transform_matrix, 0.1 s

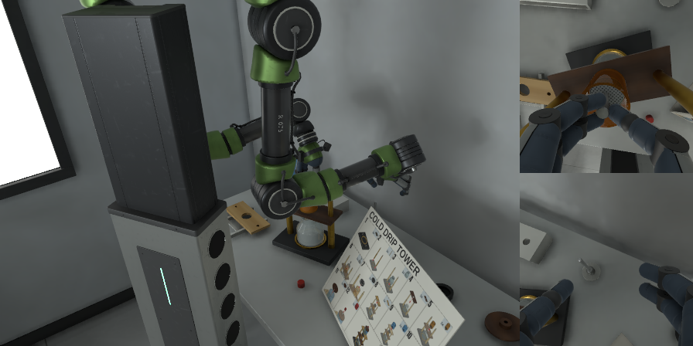R 421 -360 971, 57 0 -82, 0 -100 0, 69, tips 0 -44 145, 12 42 147, -12 42 147. L 376 -123 952, 0 9 -100, -47 -88 -8, 2, tips 0 10 145, 12 -9 147, -12 -9 147. Base. Camera -739 -634 1690, 75 46 -48, 47 -88 -10
right matrix: 0.821 0.001 0.571 0.421 0.001 -1.000 0.000 -0.360 0.571 0.001 -0.821 0.971; gripper: 0.069; thumb: 0.000 -0.044 0.145; index: 0.012 0.042 0.147; middle: -0.012 0.042 0.147
left matrix: 0.883 -0.469 -0.005 0.376 -0.467 -0.880 0.091 -0.123 -0.047 -0.078 -0.996 0.952; gripper: 0.002; thumb: 0.000 0.010 0.145; index: 0.012 -0.009 0.147; middle: -0.012 -0.009 0.147
base: 0.000 0.000 0.000

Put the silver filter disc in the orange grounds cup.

right matrix: 0.821 0.001 0.572 0.421 0.001 -1.000 0.000 -0.360 0.572 0.001 -0.821 0.971; middle: -0.012 0.041 0.147
left matrix: 0.883 -0.469 -0.003 0.376 -0.467 -0.880 0.089 -0.124 -0.044 -0.077 -0.996 0.942; gripper: 0.000; thumb: 0.000 0.003 0.142; index: 0.012 -0.003 0.144; middle: -0.012 -0.002 0.145
